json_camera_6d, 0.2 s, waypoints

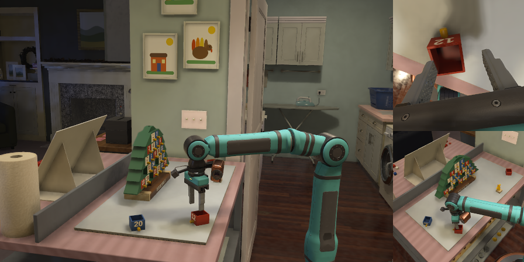R 0 281 1470, 1 97 23, -50 -19 84, 64. Base. Camera 638, 2 -98 -19
{"arm": {"position": [0.000, 0.281, 1.470], "rotation": [-0.866, 0.119, -0.486, -0.501, -0.191, 0.844], "gripper": 0.064}, "base": [0.000, 0.000, 0.000]}

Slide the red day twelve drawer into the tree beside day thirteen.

{"arm": {"position": [0.004, 0.293, 1.454], "rotation": [-0.900, 0.074, -0.430, -0.437, -0.178, 0.882], "gripper": 0.064}, "base": [0.000, 0.000, 0.000]}
